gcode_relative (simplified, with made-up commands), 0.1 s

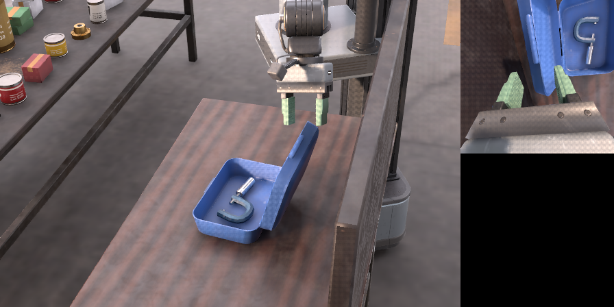R 251 677 207, 10 44 -89, 83 -53 -17, 53. Camera 568 1727 923, -13 -80 -59, -98 19 -4

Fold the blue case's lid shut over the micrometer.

G91 G1 X-1.5 Y1.4 Z-11.5
